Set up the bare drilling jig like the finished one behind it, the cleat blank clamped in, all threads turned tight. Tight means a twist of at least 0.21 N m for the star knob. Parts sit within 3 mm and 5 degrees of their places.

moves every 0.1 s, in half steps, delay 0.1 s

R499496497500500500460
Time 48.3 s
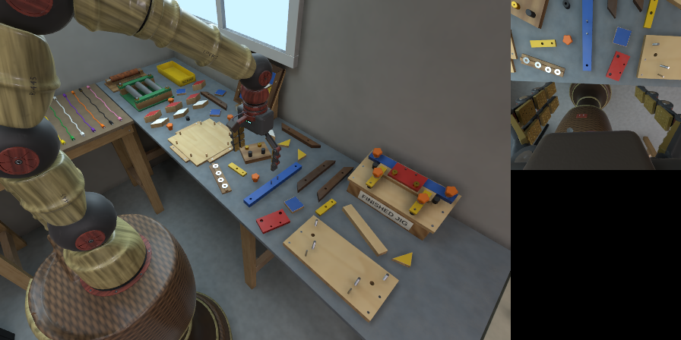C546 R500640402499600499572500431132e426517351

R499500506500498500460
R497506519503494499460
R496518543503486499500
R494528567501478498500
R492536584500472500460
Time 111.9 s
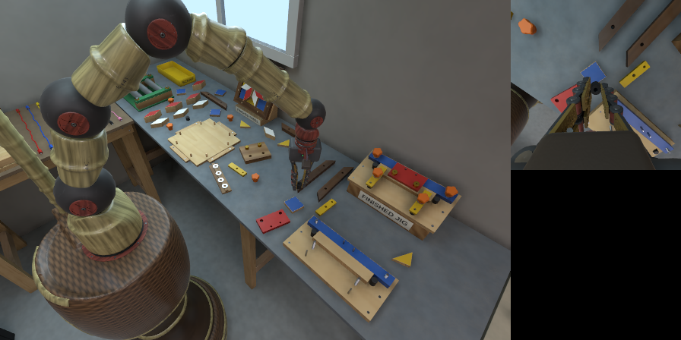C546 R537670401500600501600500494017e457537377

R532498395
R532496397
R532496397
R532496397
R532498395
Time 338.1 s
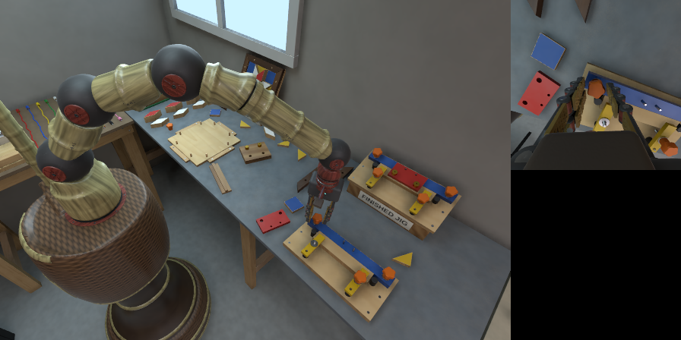C546 R549685378500600500594500467039e459561383

R498496499498392499500
R497496501498392499500
R496496500500392500500
R497494501500392500500
R498496499500398500480
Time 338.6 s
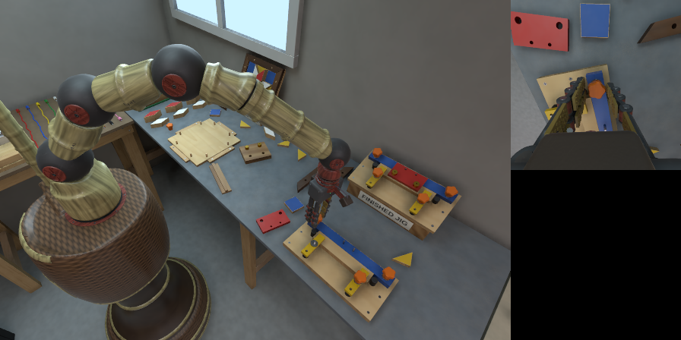C546 R549685378499600500578501562039e460561383

R497496501501430498500
R496496500501466498500
hold
hold
R496496498
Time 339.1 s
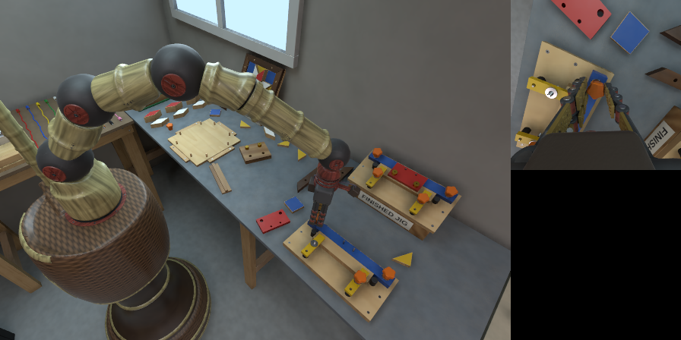C546 R549685379500600500536500593030e459561383

hold
hold
hold
R496496498500544500500
R496496498500590500500
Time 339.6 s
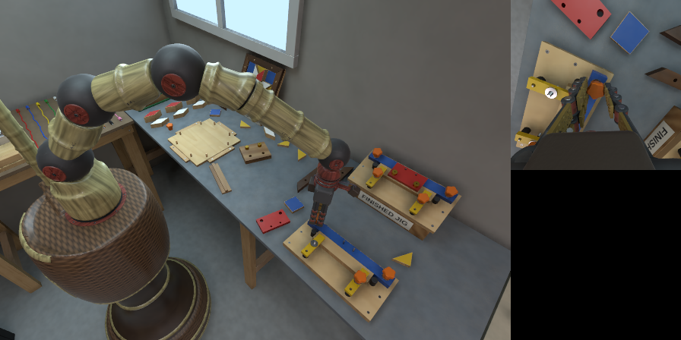C546 R549685379500600500536500593028e459561383

R496496498500608500500
R496496498500610500500
R496496498502612501500
R495496497502612501500
R495496497502612501500
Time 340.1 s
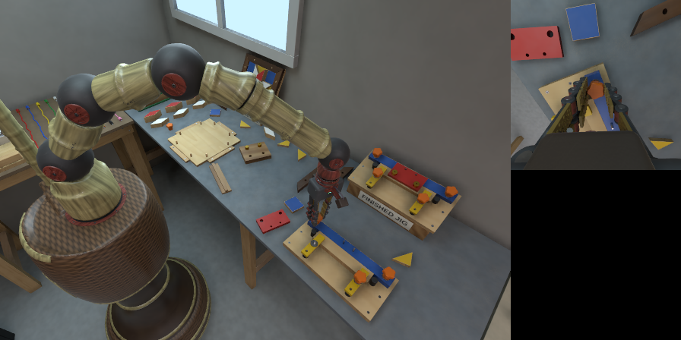C546 R550685379500600500596500529028e459561383

R495496497502612501500
R495496497502612501500
R495496497502612501500
R493496496502612501500
R493496496502612501500
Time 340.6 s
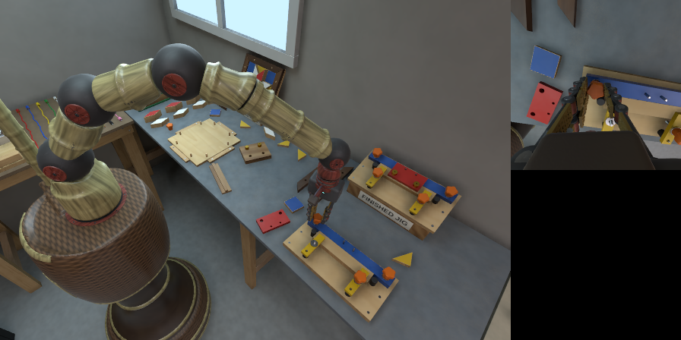C546 R550685379500600500582500442028e459561383

R492496498502612501500
R492496498502612501500
R492496498502612501500
R492496498502612501500
R492496498504610502500
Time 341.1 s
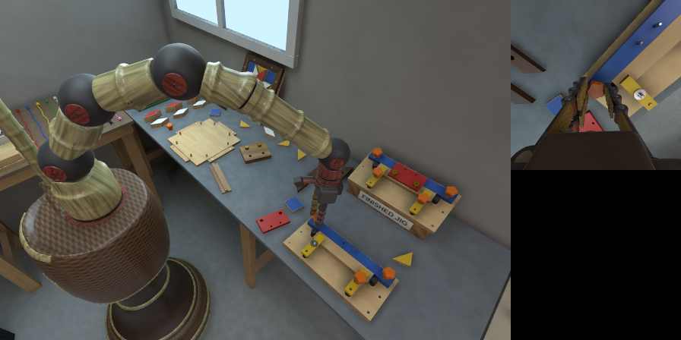C546 R550685378500600499494499400028e459560383

R494496499504610500500
R493496501503612499500
R493496501503612499500
R493496501503612499500
R493496501503612499500
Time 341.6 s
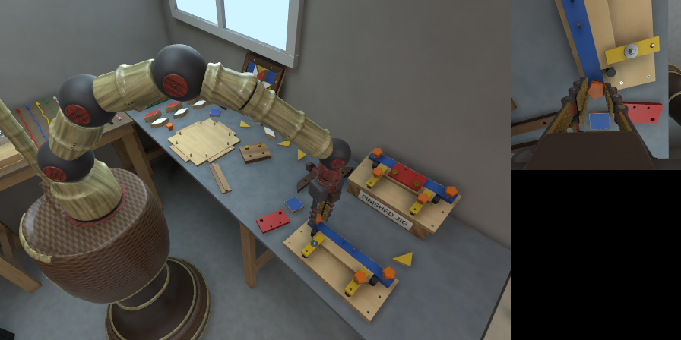C546 R550685378500600499413499451028e460561383

R493496501501612498500
R495496502501612498500
R496496500501612498500
R496496500501612498500
R496496500501612498500
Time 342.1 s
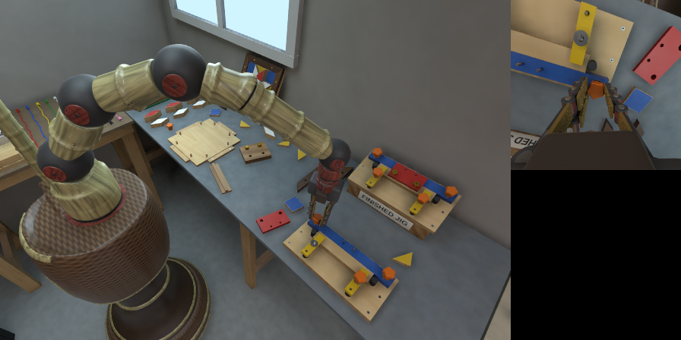C546 R550685378500600500418500557028e459561383

R496496500500604500510
R496496500500566500500
hold
hold
hold
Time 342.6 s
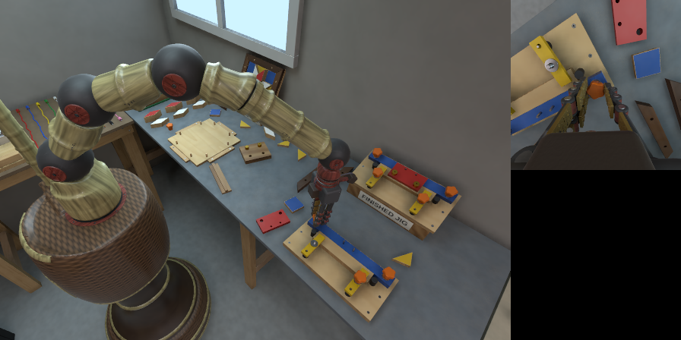C546 R549685378500600500474500597031e459561383

hold
R499496502500492500500
R497496501500456500500
R497496501500418500500
R496496498500398500500
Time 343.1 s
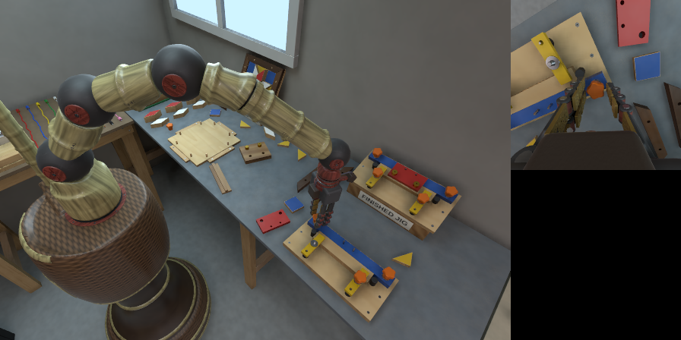C546 R549685378500600500462500592039e460561383

R498496499500392500500
R497496501500392500500
R497496501500392500500
R496496500501394498500
R496496498499394497500
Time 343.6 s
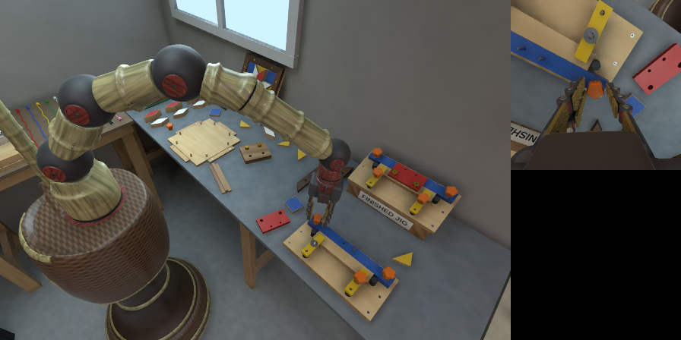C546 R549685378499600500405499530039e460561383

R496496498498392499500
R497496501498392499500
R497496501500392500500
R497496501500394500500
R498494499498394499500
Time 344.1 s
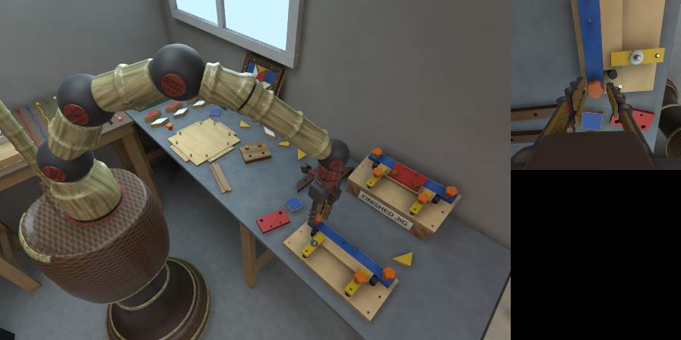C546 R549685378500600500429500429039e459561383

R496496498498392499500
R496496500500392500500
R496496500500394500500
R497496501498394499500
R497496501498392499500
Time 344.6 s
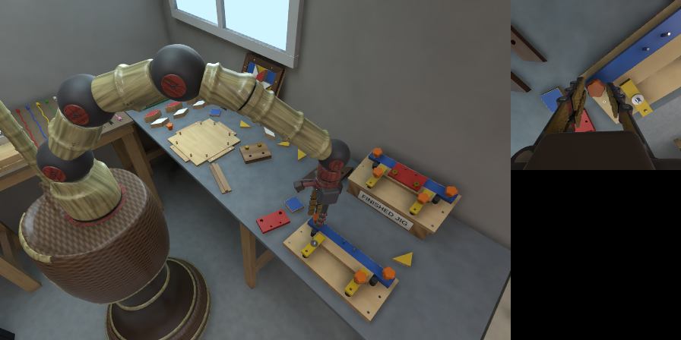C546 R549685378500600501510501400039e459561383

R497496501498392499500
R498496499498392499500
R498496499500392500500
R497496501500400500480
R497496501500432500500
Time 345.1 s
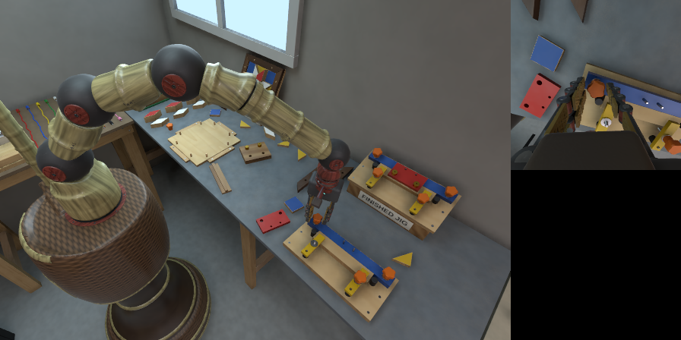C546 R549685378500600500593500463039e460561383

R496496500498466499500
hold
hold
hold
hold
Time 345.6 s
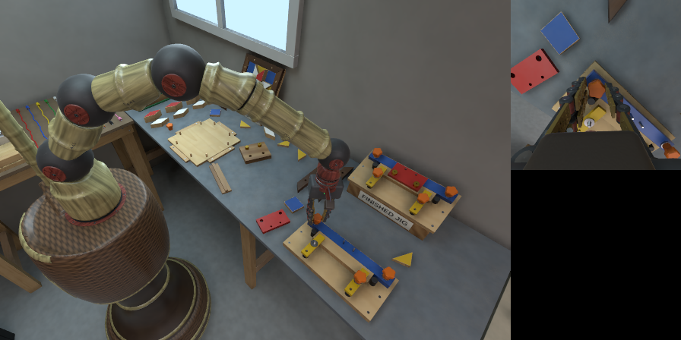C546 R550685378500600500600500495031e459561383

hold
hold
R496496500502542501500
R496496500502584501500
R496496500502602501500
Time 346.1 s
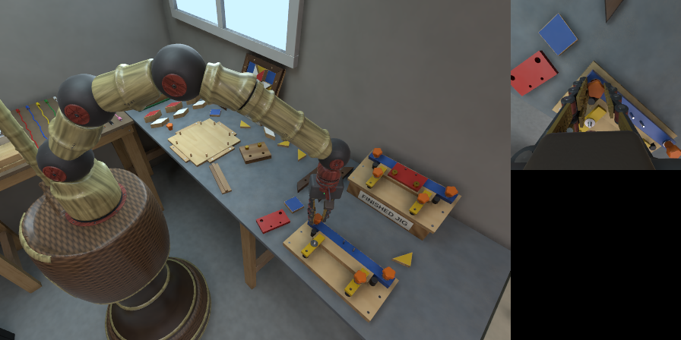C546 R550685378500600500599500484029e459561383

R496496500502602501500
R496496500502602501500
R496496500503602499500
R496496500503602499500
R496496500503602499500
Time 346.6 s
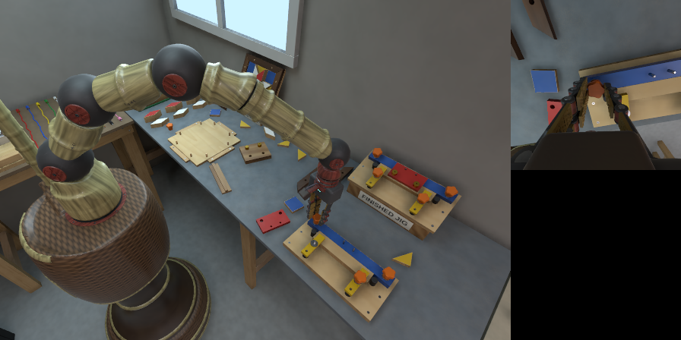C546 R550685378500600499545499411029e459561383

R496496500502602501500
R496496498503602499500
R496496498503602499500
R496496498503602499500
R496496498503604499500
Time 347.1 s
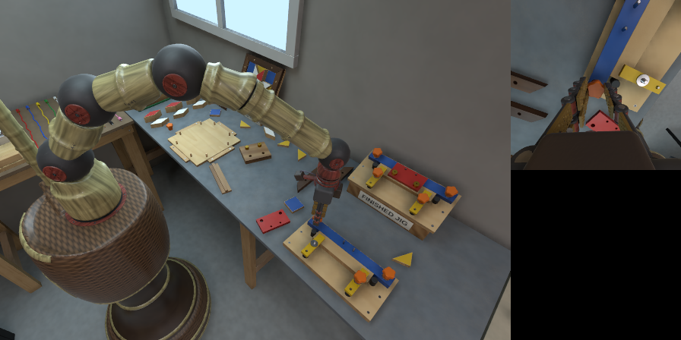C546 R550685379500600499455499411029e460561383

R495496497503604499500
R495496497501602498500
R495496497501602498500
R495496497501602498500
R495496497501602498500
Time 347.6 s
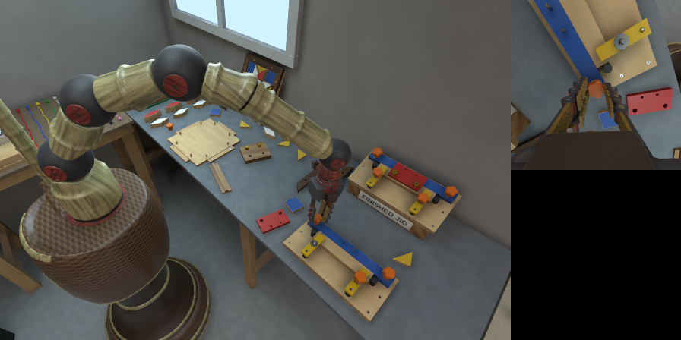C546 R550685379499600500401499484029e460561383

R495496497501602498500
R495496497500598500500
R494496499500564500500
R496496500500526500500
hold
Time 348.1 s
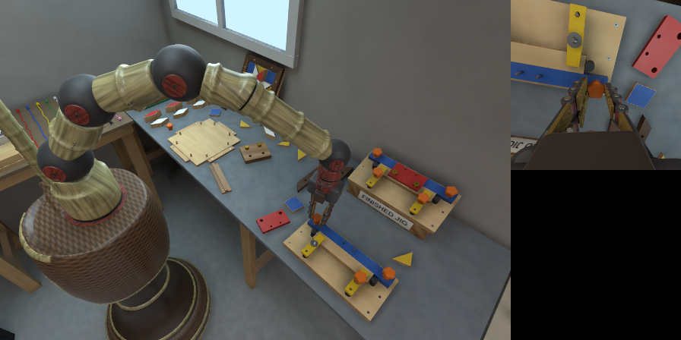C546 R550685378500600500420500560029e459561383

hold
R496496500500502500510
hold
hold
hold
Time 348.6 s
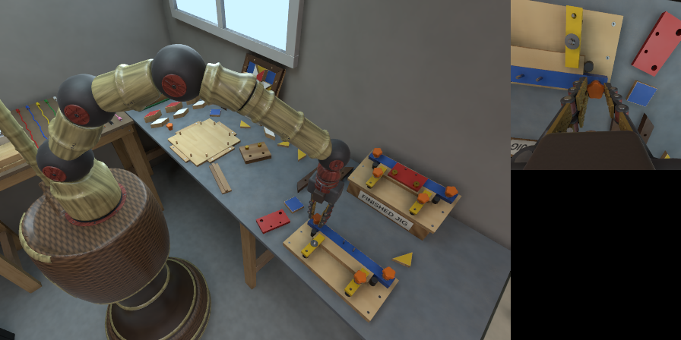C546 R549685378500600500422500562032e459561383

hold
hold
R498492499
R498480499
R497464501500500500503
R494450503
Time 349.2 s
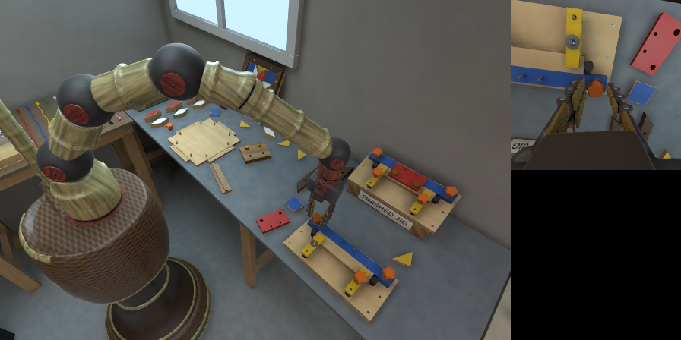C546 R549683378500600500422500562039e459560383

R488444510
R468454526500496500500
R448468547500494500500
R430484565500490500500
R421492574500488500500
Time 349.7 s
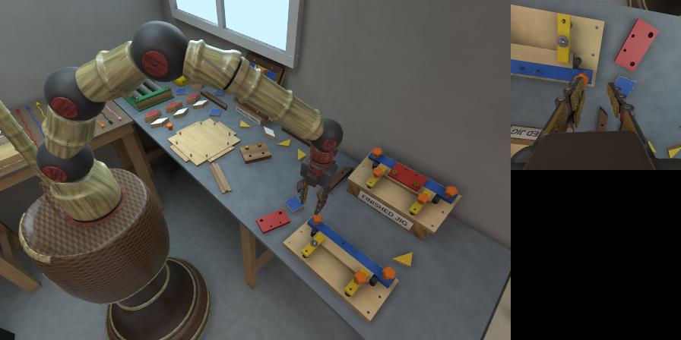C546 R544673384500600500421500561042e452551386

R417496576500486500500
R416496578500482500500
R416496578501478503500
R418496579501476503500
R416496578502474501500
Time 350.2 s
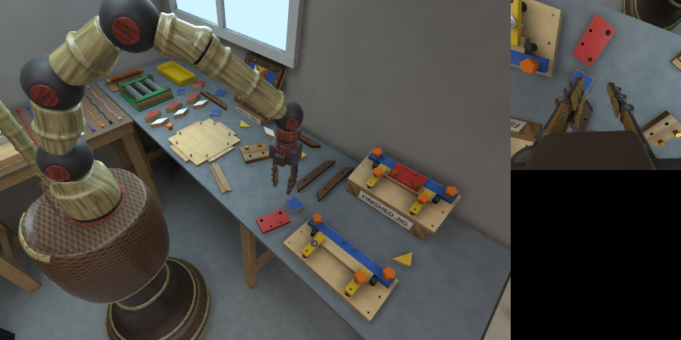C546 R520673406500600499411501546042e438540395

R416496578502472501500
R414496577501468503500
R416496578501464503500
R416498578502462501500
R419498577502462501500
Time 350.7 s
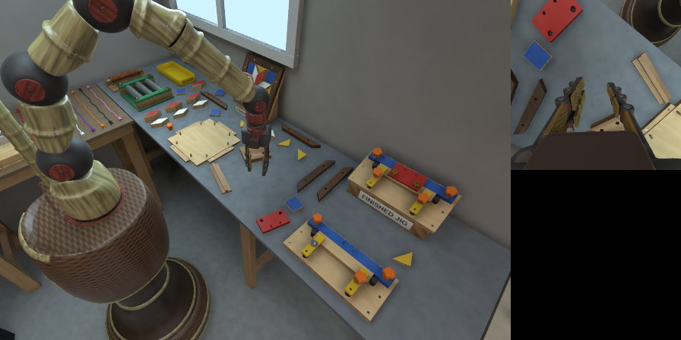C546 R499673427500600499402500518042e425534403

R416496578502462501500
R418496579502462501500
R416496578501460503500
R416496578501460503500
R418496579502462501500
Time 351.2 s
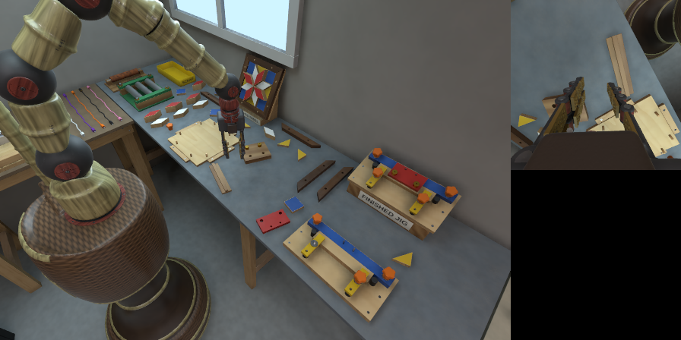C546 R477673448500600499402500482042e414530410

R418496579502462501500
R418496579502460501500
R419496577502460501500
R419498577501460503500
R417498576501462503500
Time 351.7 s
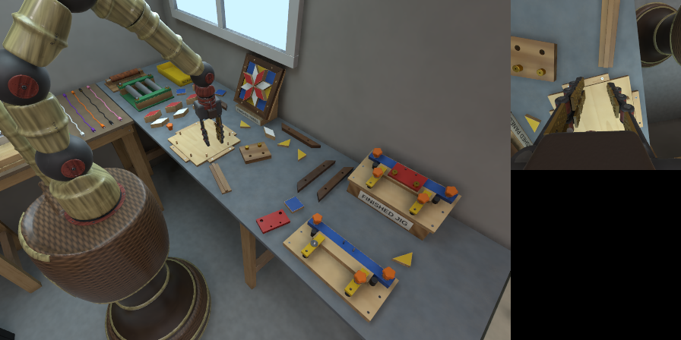C546 R455672469501600499414500449042e403528418

R419498577501462503500
R419496577502460501500
R419496577502460501500
R419496577504462502500
R421496578503464504500
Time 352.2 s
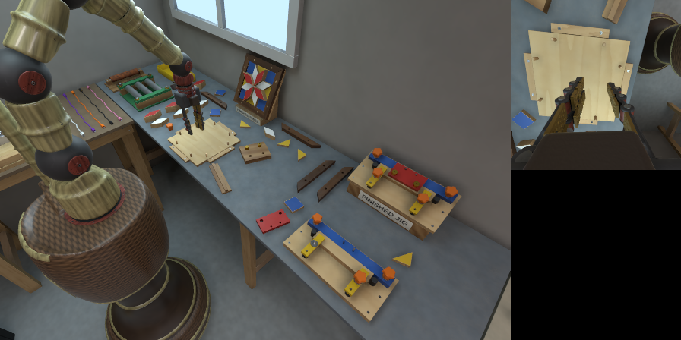C546 R433673490501600499438500422042e395529426

R421496578501468503500
R420496580502470501500
R418498579502472501500
R419498577501476503500
R422502576501480503500
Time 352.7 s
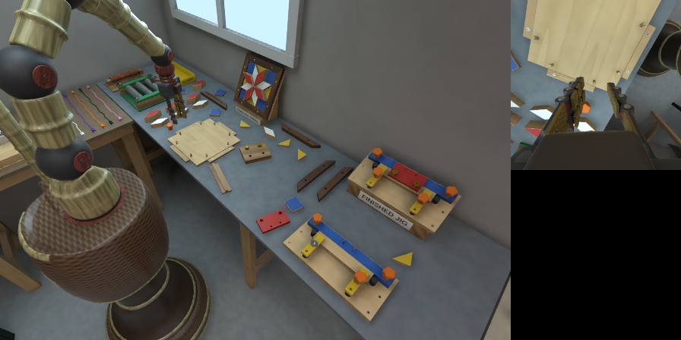C546 R412673511501600499462499407042e388532437

R427516570504482502500
R437532560504484502500
R456546540502488501500
R475552525502492501500
R490544511502494501500
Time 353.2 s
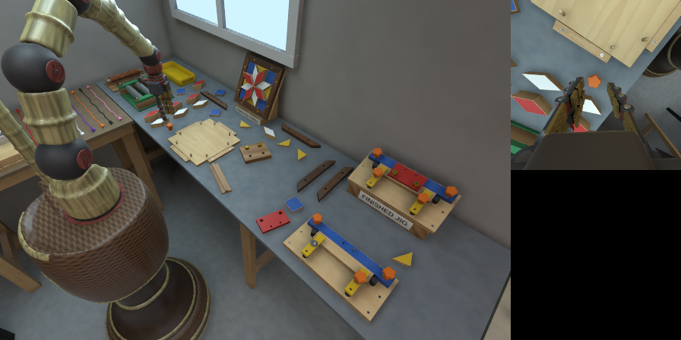C546 R396679526501600499475499403042e382539450

R496528503
R501510498502498501500
hold
hold
hold
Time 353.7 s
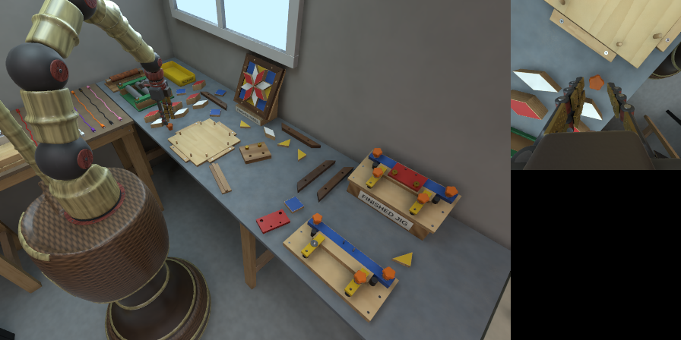C546 R395687527500600499478500402042e382543454

hold
hold
R502498496
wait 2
R500496496
hold
R499498497
R499506497
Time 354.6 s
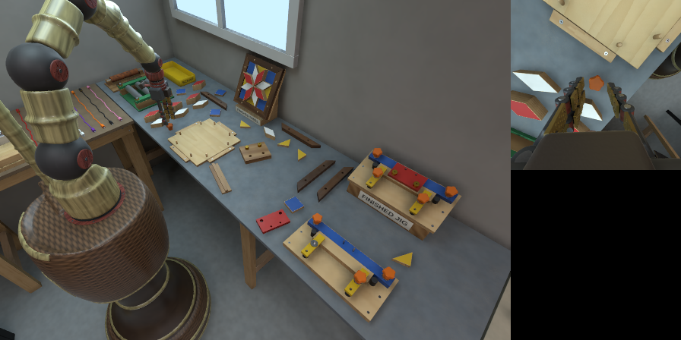C546 R395687527500600500478500402042e382543454

R500516496
R500526496
R500528496
R499522497
R499512497
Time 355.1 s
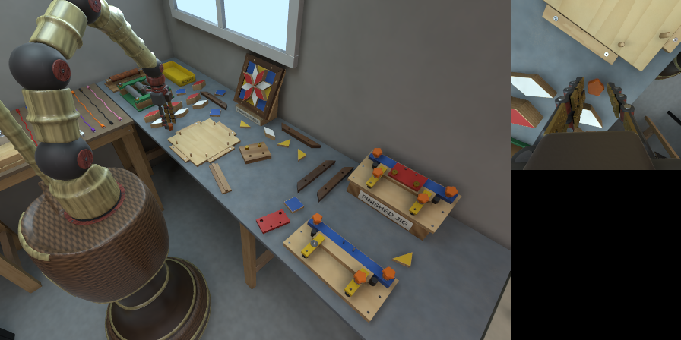C546 R395693527500600499478499402042e383546457

R499504497
hold
hold
R500496496502498501477
hold
R501498498500500500500
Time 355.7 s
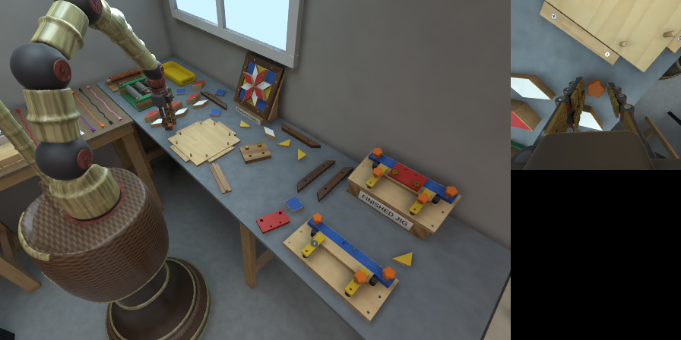C546 R395695527500600500478500402042e383547458

hold
hold
hold
hold
hold
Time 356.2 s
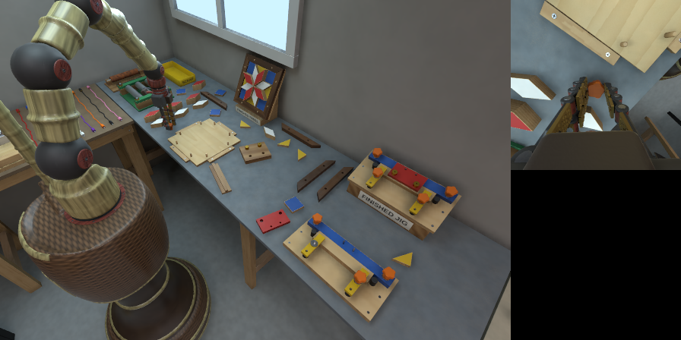C546 R395695527500600500479500402030e383547458

hold
hold
hold
hold
R500480496
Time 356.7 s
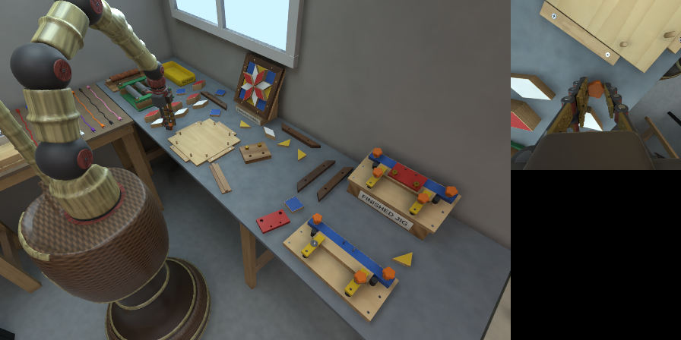C546 R395695527500600500479500402029e383547458

R500462496
R499440497
R503428495500496500500
R511418488500484500500
R520422474500474500500
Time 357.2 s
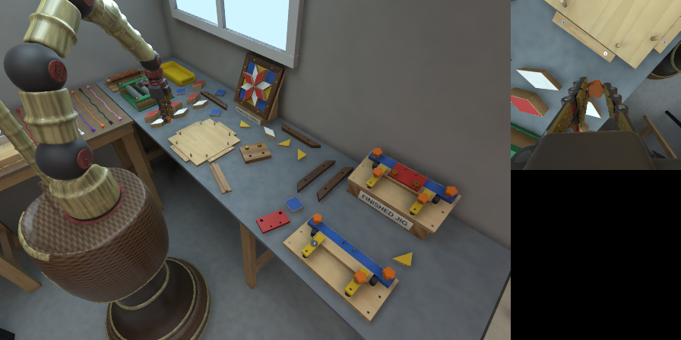C546 R396682527500600500481500402029e382541452

R536434458500468500500
R552450439498464499500
R564470425498462499500
R570486419498462499500
R571496416498462499500
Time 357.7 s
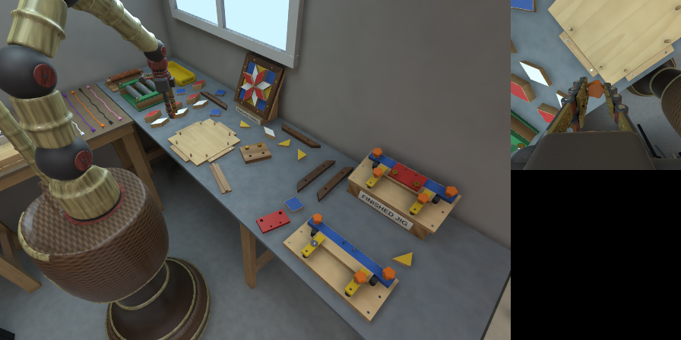C546 R408670512499600501513501401029e385531438

R574498415498460499500
R575498413499460497500
R573498412499462497500
R572498414499462497500
R574498415499462497500
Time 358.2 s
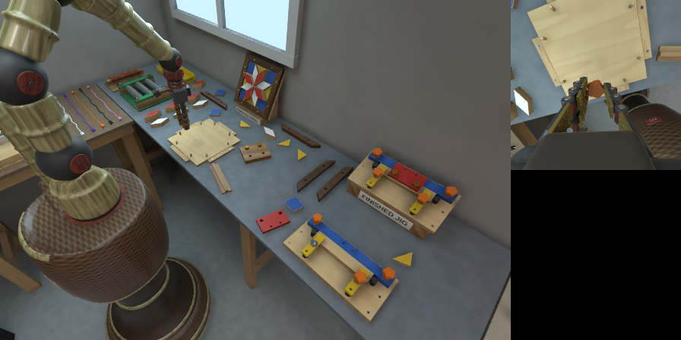C546 R427670490499600501547501412029e391527425

R574498415499462497500
R575498413496462498500
R575498413496462498500
R575498413499462497500
R575498413499462497500
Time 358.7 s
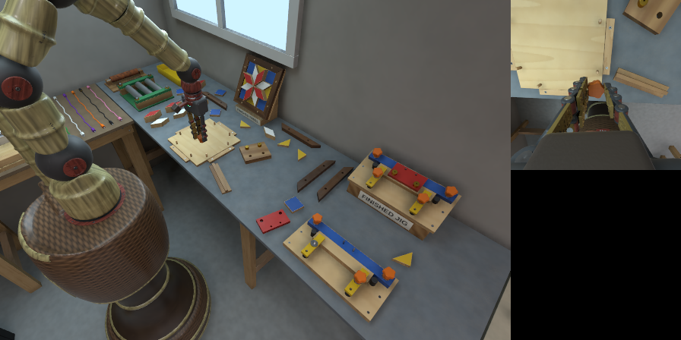C546 R447670468499600501575501434029e397525416

R573498412497462496500
R574498415497462496500
R574498415499462497500
R574498415498462499500
R575498413496462498500
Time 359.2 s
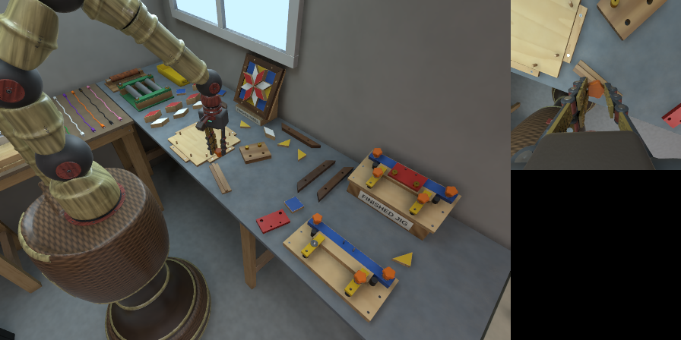C546 R466670446499600501593501464029e403525408

R575498413497462496500
R574498415499462497500
R572498414498462499500
R574498415496462498500
R574498415497462496500
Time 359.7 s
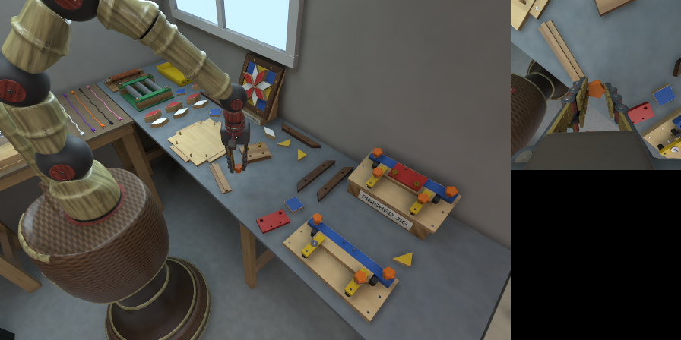C546 R485670423499600501600502499029e413527401

R573498416497462496500
R571498416499462497500
R574498415498462499500
R574498415496462498500
R573498416497462496500
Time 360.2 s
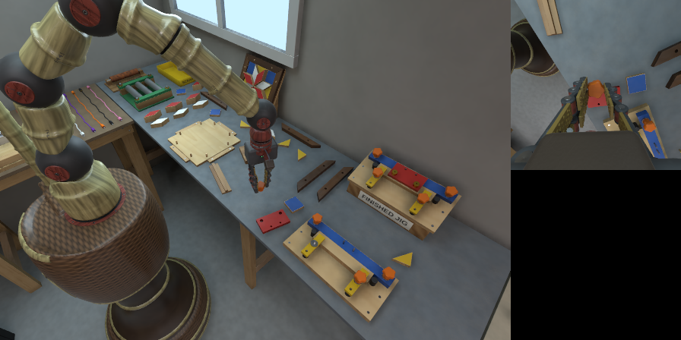C546 R503670403499600501595501530029e425532393

R573496416499462497500
R571496416499462497500
R571498416498462499500
R571498416496462498500
R573496416497462496500
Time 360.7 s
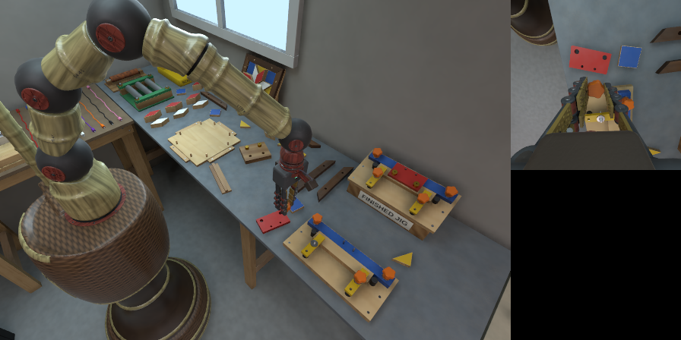C546 R522670381499600501579500561029e438539384

R570498419499462497500
R562500424499462497500
R554504436499464497500
R538516454498472499500
R523528474498482499500
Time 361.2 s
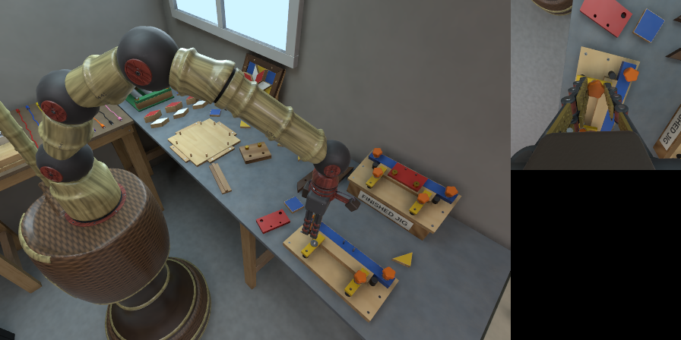C546 R542671359499600501551500586029e450550374

R508530489499490497500
R499524497
R496510500
hold
hold
